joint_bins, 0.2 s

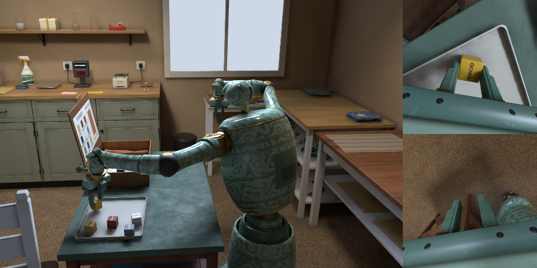R joints 144 44 -115 95 -111 112 -111, 584 -282 169, 9 -15 -99, -87 -50 0, 30. L joints 96 104 -78 74 126 -97 10, 363 726 49, 16 3 -99, 18 -98 0, 35. Torso joints 142. Base. Camera -907 1364 834, 67 -67 -33, -70 -71 1

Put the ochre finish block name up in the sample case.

128 128 128 128 128 128 128 69 125 128 150 135 132 105 155 60 128 128 128 128
